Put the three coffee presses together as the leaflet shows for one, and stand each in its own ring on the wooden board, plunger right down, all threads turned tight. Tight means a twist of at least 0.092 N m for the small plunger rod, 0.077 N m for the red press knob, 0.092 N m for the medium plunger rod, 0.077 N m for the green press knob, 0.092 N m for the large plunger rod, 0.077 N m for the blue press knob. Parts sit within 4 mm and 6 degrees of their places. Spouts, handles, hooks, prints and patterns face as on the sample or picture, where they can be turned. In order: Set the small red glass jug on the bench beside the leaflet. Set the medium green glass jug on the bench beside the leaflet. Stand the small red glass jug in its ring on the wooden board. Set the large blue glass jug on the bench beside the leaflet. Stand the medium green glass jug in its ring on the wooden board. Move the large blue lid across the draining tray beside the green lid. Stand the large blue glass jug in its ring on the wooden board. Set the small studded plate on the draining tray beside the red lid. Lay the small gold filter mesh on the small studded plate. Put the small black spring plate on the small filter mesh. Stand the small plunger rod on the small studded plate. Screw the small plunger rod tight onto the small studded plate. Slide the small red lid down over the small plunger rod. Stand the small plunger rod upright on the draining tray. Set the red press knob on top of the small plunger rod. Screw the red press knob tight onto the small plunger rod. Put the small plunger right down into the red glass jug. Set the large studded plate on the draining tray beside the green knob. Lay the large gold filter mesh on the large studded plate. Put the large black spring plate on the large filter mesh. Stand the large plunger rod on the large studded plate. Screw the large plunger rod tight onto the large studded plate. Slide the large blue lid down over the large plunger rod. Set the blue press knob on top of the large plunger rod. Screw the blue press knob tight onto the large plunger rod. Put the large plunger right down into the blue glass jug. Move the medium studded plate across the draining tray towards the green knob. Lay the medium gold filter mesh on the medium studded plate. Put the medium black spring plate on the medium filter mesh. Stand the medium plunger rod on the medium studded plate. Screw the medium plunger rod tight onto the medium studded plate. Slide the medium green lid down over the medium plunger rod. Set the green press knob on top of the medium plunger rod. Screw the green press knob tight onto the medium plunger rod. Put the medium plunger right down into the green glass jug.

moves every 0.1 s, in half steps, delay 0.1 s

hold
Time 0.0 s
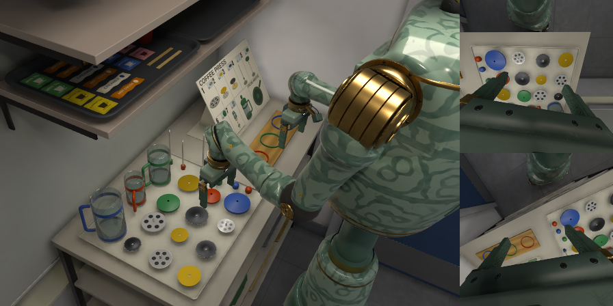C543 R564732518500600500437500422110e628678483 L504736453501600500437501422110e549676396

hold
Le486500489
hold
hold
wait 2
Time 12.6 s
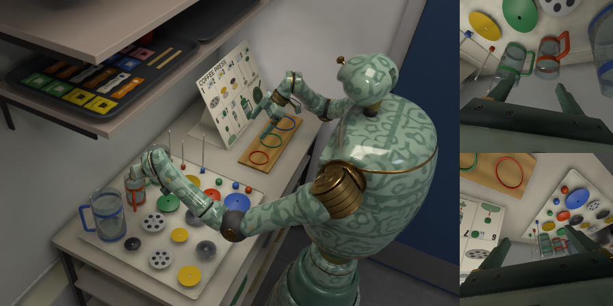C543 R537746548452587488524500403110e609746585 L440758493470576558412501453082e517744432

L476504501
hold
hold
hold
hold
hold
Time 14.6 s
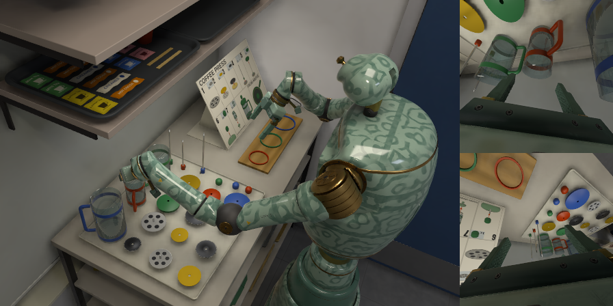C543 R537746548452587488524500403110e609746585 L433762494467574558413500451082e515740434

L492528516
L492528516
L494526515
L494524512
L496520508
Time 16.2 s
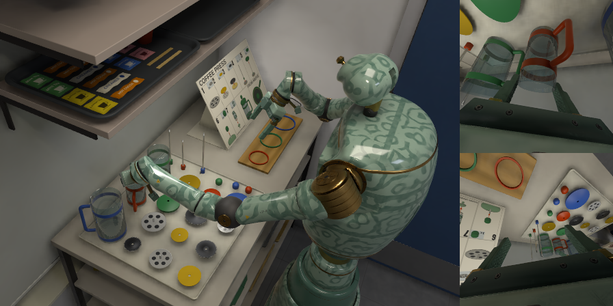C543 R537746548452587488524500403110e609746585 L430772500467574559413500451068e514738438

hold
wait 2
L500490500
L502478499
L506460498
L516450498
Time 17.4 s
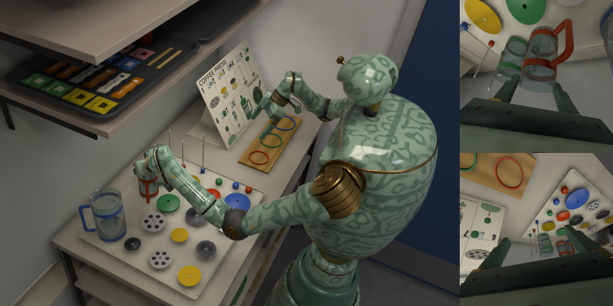C543 R537746548452587488524500403110e609746585 L446757498466574558413500451068e520746434

L612470493
L607474507
L601482525
L594488548
L590494569e537516544
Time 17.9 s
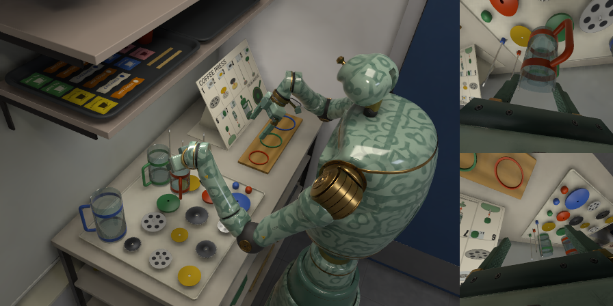C543 R537746548452587488524500403110e609746585 L473750500467574559413500451068e531758431

L587498579e538512554
L587500582e538510554
L584500581e536506553
R502498499 L583498580
L583498580
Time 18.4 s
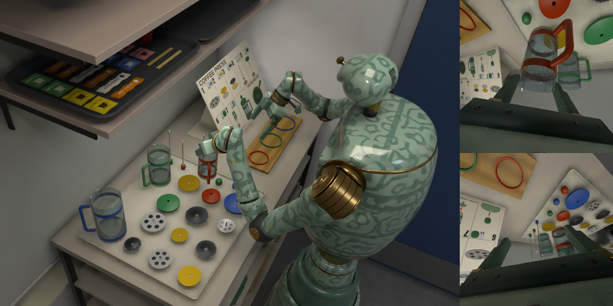C543 R537746548452587488524500403110e609746585 L495750520467574558413500451068e541761444

L583498580
L576500577
L565502579502502499500e511484537
L536512581e479474525
L502524580e465470523
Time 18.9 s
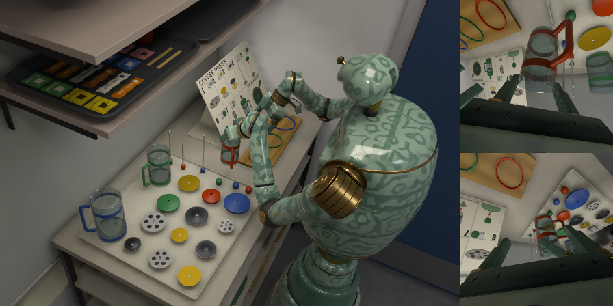C543 R537746548452587488524500403110e609746585 L515751542467574559413500452068e549759456

L466538580e461464525
L445544579e461458528
L440546573
L447546562
L463546544
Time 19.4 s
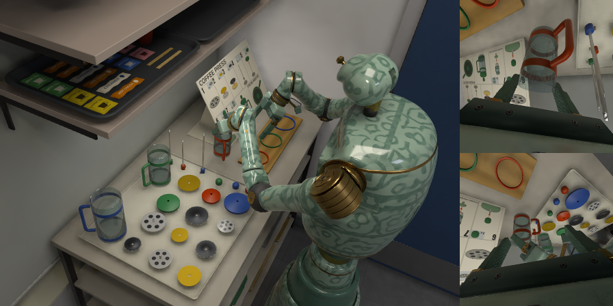C543 R537746548452587488524500403110e609746585 L504762562468574559412500452068e540749464

L476544524
L488536507
L496528501
L499518498
L499508498
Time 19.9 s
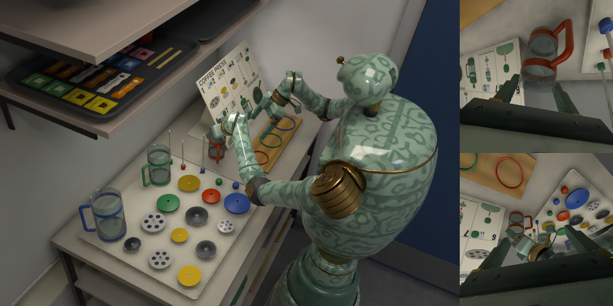C543 R537746548452587488524500403110e609746585 L500772568468574559412500452068e538745467

hold
L500500497
hold
hold
L500500500500500500515
hold
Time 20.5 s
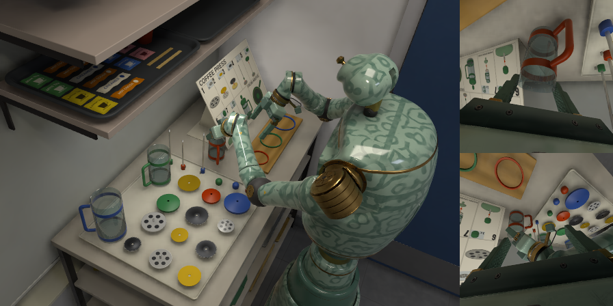C543 R537746548452587488524500403110e609746585 L500773567468574559412500452069e538746466

hold
hold
L500496497
L503490495
L505480491
L506462485
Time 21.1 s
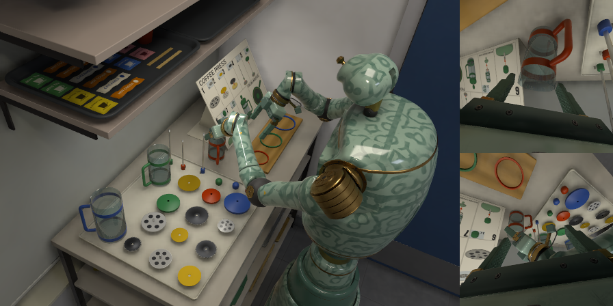C543 R537746548452587488524500403110e609746585 L501772567468574559412500452083e538746466

L502448483500500500513
L489434489
R498500501500502500481 L469424496
R489506506499504496500 L450420504e462448520
R477512510500510490500 L436424502e445432510
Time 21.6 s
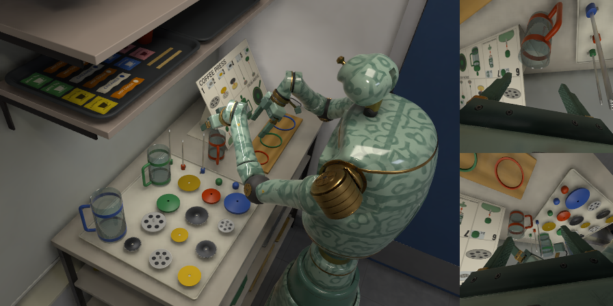C543 R536747549452587488523500403091e609746585 L497756564468574559412500452096e536743467

R456520519501518482500 L424442484e444444493
R440528527500524474500 L416462464e453464479
R431534532499528470500 L414484446
R426534533499530470500 L414494436
R426534533499532470500e424468471 L418506427
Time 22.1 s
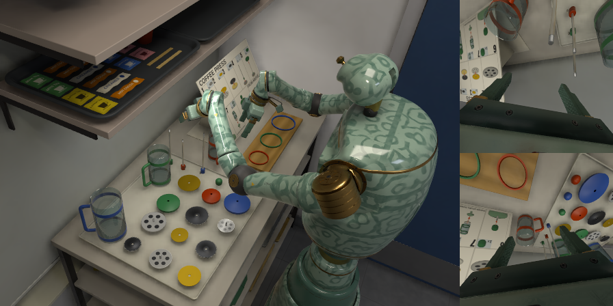C543 R523754555470595495503496400091e597740584 L476745557468574559412501452096e523732464

R428534534501532469500e421468461 L424514423
R428532531501530469500e420464453 L433526415
R434528529501528472500e424460448 L441534412
R452522520500522480500e443466456 L449538413
R470514513501514489500 L454534419498500501500
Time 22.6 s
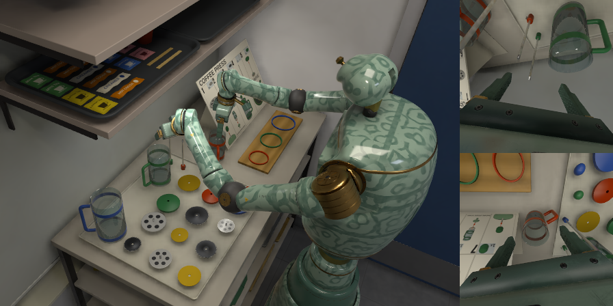C543 R504762564496600499475498403091e576730573 L457751535468574559412501452096e516735450

R485506507502508496500 L466526438
L479516460
L491508482
hold
hold
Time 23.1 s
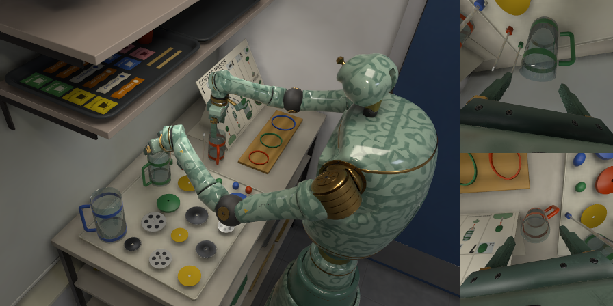C543 R501764565500600500470500405091e571727569 L450757523468574559412500452096e515738440

L502498499
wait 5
R501506502 L500506503
R501514502 L498512507
R500526503 L496522511
R498534501 L493528513
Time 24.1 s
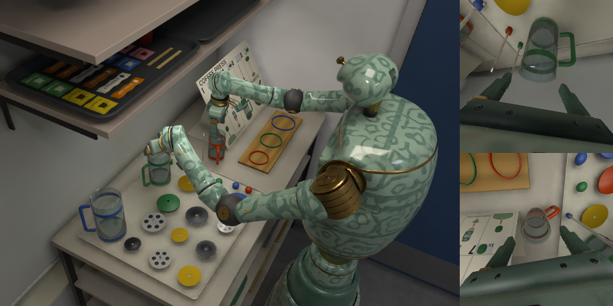C543 R501765566500600500470500405091e571728569 L450758524468574559412500452096e515738441

R498536501 L492530516
R500534500 L492526516
R503526500 L494518512
R503516500 L496510508
R502508499 L498504504
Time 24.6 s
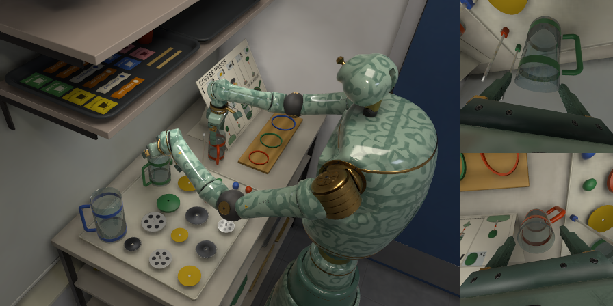C543 R501774566500600500470500405091e572731567 L448765528468574559412500452096e516738444

hold
hold
R500498500500500500471 L502498499500500500481
hold
hold
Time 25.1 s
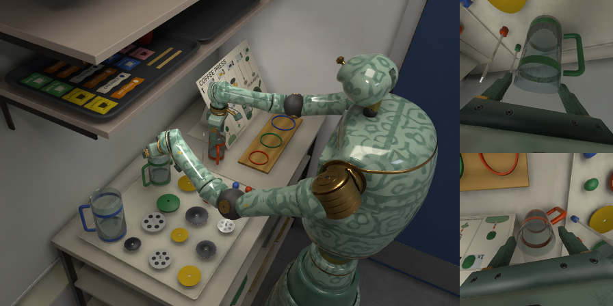C543 R501775566500600500470500404070e572732567 L448766529468574559412500452082e516737445

hold
L502500499500498500493
R502498499500500500492 L502500499500498500504
L502500499500500500500
hold
L500500500
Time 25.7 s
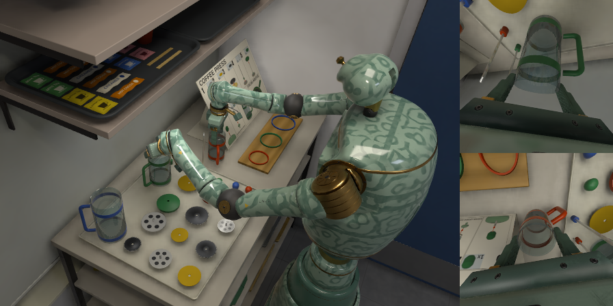C543 R501775566500600500470500404068e572732567 L448766528467574559413500451082e516737445

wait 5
R500496500
hold
hold
hold
R500490500 L502490499
R502478499500498500500 L502480499
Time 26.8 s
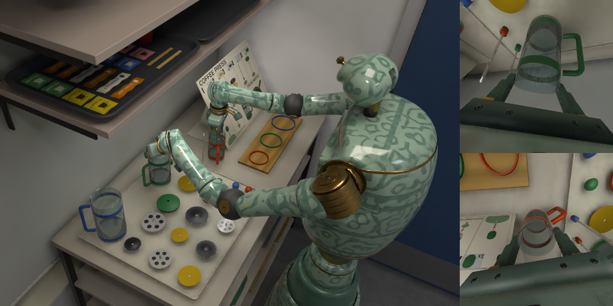C543 R501775566500600500470500404068e572731567 L448766528467574559413500451082e516737445

R503462500500494500500 L504460502
R510454500500488500500 L513450500500502500500
R520458500500468500500 L537454499500504500500
R532470498500446500500 L563466499501506502500
R543482497500424500500e530504535 L590480501501508502500
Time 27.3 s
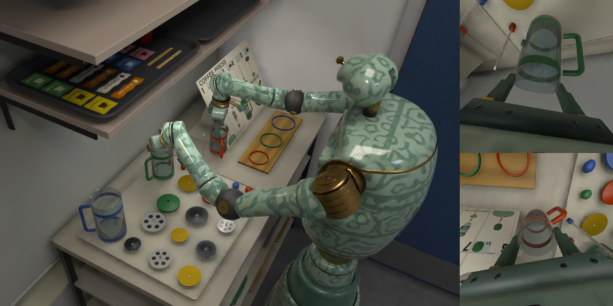C543 R503766566500600500487500401068e573729570 L453756528469575559412500453082e515737444

R550490496500410500500e537498547 L607488500500510500500
R554496498500404497500e542494551 L615492501500510500500
R556498497500404497500e543498545 L615494501500510500500
R555496495499404498500e541494542 L612494501502510499500
R555496495499402498500e541500536 L614494499502512499500
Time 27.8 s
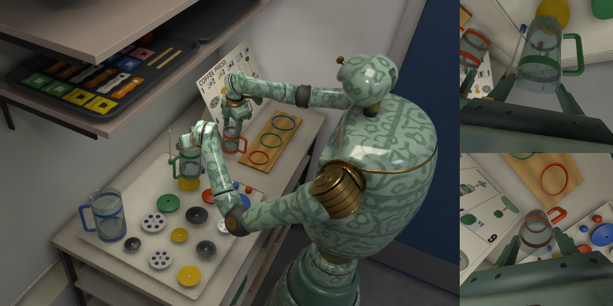C543 R516764565500600500563500423068e582729581 L480754528473574561408499460082e522748438

R556496497500402500500e542498533 L615494501500512500500
R556498497500402500500e542502528 L615494501500510500500
R554496498502402499500e539496527 L614494502502510499500
R553496496500404497500e537500524 L609494503502512499500
R553496496500404497500e540496525 L588498518500512500500
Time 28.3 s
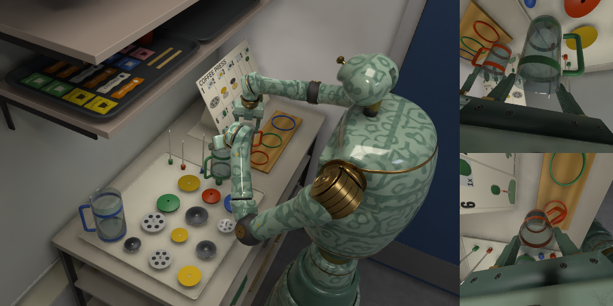C543 R531763564500600501600500501068e594729589 L509753528479574564405500468082e530756436

R553496496500404500500e540500522 L560502537500510500500
R554496498500404500500e543496522 L522508564500510500500
R554498498499404498500e539498517 L491512586500510500500
R549496497500408497500e538500516 L471514596500510500500
R548498496502416499500e537498514 L464516597500510500500
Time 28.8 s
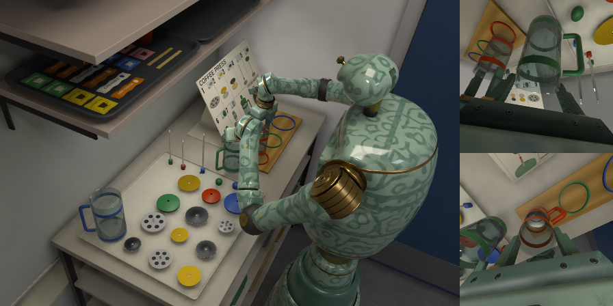C543 R545763564500600500563500578068e605729595 L517755544485574565403500477082e533755446

R536496497500436500500 L468518589500510500500
R524496499500456500500 L473522575501508502500
R512498499500478500500 L481530550
L488534527500502500500
L497530510
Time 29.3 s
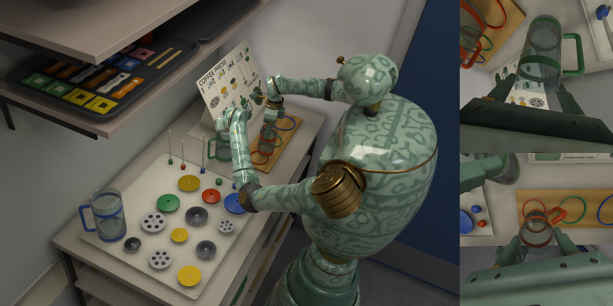C543 R551763563500600500524500597068e611730597 L510762563489574566401500484082e532746460

L498524501
L502516499
L500508497
hold
hold
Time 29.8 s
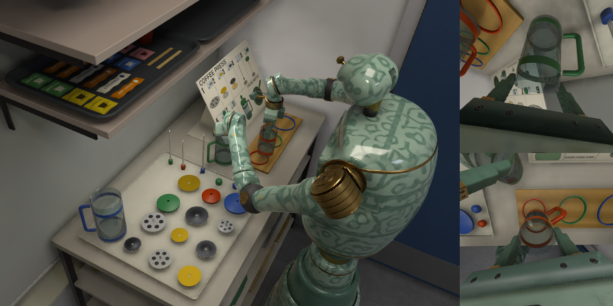C543 R551763563500600500525500597068e611730597 L509767564490574566401500484082e533747460

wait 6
R497500500
R492504499
R484512500500498500500
R478516502
R478518502
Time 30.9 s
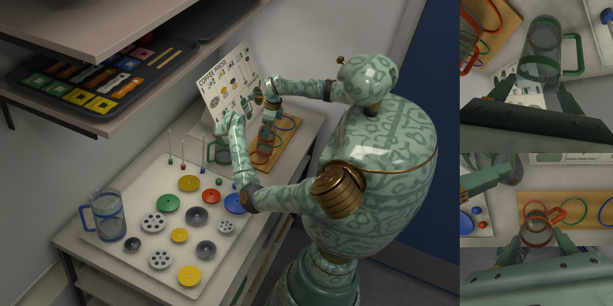C543 R550764563500600500524500597068e610731596 L509767564490574566401500484082e533747460

R484518500e491510492
R493518501e498504497
R497516500e502502499
R502514499
R502512499
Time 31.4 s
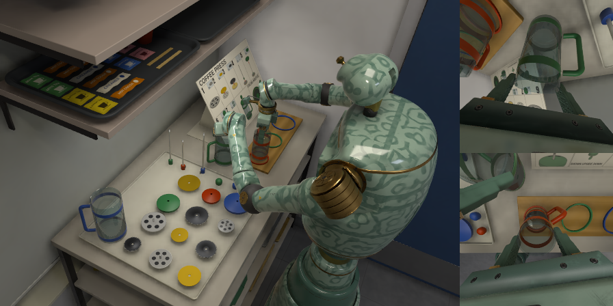C543 R546769564500600500524500597068e608734594 L509767564490574566401500484082e533747460

R500508500
R502506499
R502502499
hold
hold
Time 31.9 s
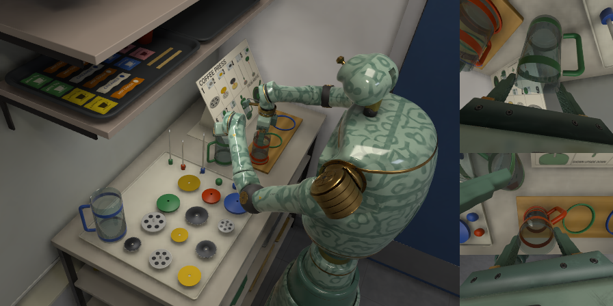C543 R546772564500600500524500597068e609735593 L509767564490574566401500484082e533747460

L502500499500500500515
hold
hold
L500500500
L500494497
L502486493
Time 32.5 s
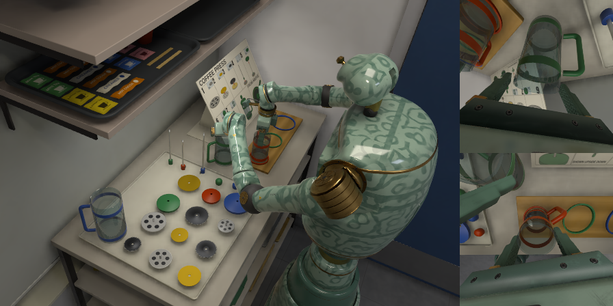C543 R546772564500600500524500597068e609735593 L509767564490575566401500484097e533747460

L503472485
L505458478
R500500500500500500515 L508444468500498500513
L513434459
R502494499 L512434447500496500500
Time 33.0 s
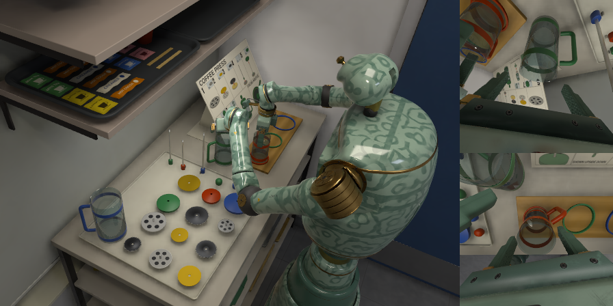C543 R546772564500600500524500597083e609735593 L511757558489574566401500483110e531747458

R502484499 L503440436500494500500
R497470500 L484456428500492500500
R492458499502502499500 L459476425500492500500
R470456498502508499522 L440490420500492500500
R443464496500516500500 L430498418499492498500
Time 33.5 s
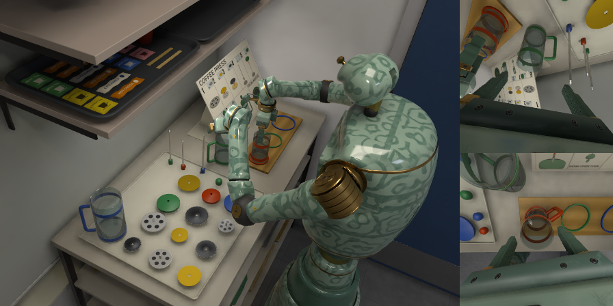C543 R545765564500600500525500597086e607731595 L507746540485574566403500478110e527748449

R419476495500522500500 L427500417499494498500
R403486493500528500500e418492460 L426500418500494500500e482500438
R395492493500530500500 L427500420500492500500e485500443
R398494494500528500500 L429500419498492501500e485496443
R414496494501524502500 L429498419498492501500e487492444
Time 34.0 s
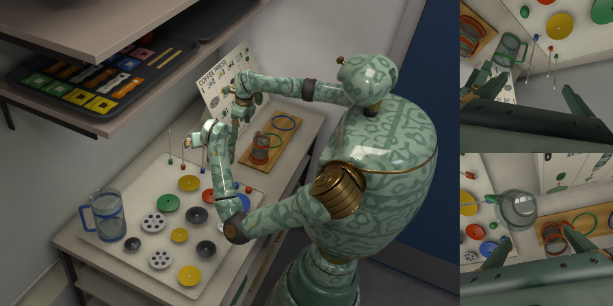C543 R521760563501600500546500589105e588726587 L487746519481574564404500471110e521748432

R438496495500518503500 L427500420500492500500e488492446
R465498497500510503500 L427502423500492500500e490490452
L423504425500492500500e491488459
L422504429500494500500e491486466
R502500499501500502500 L420506431500492500500e491486472
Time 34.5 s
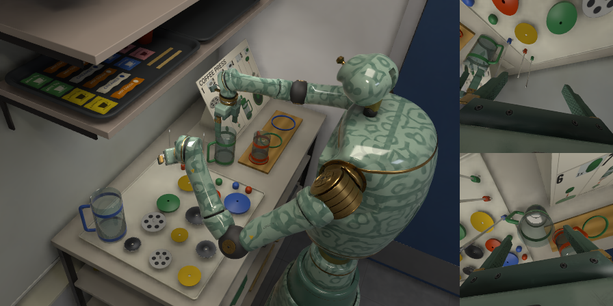C543 R510760562501600499556500583105e577724578 L467746499477574563406501465110e518746418

L419506429498492501500e489484476
R500500500 L419506429498492501500
L419506429498492501500
L420506431500492500500
L417506430500492500500
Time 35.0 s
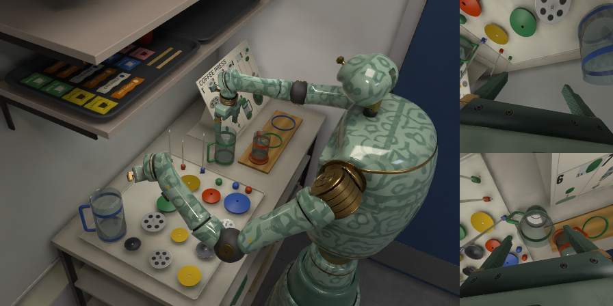C543 R509760562500600500556500583105e577724578 L445748480473574561409500459110e515741412

L417508430498492501500
L420508431500492503500
L425506434500492503500
L437504445500492500500
L455504462
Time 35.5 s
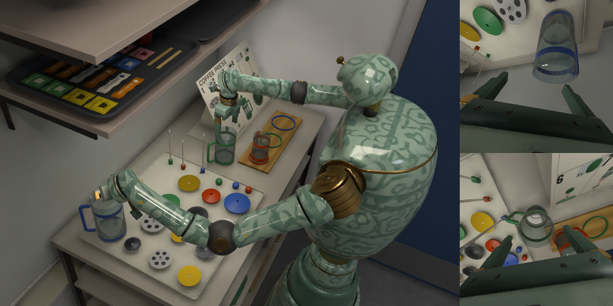C543 R509760562500600500556500583105e577724578 L424750462469574560411500453110e509732411

L474502477498496501500
hold
hold
L501500502
hold
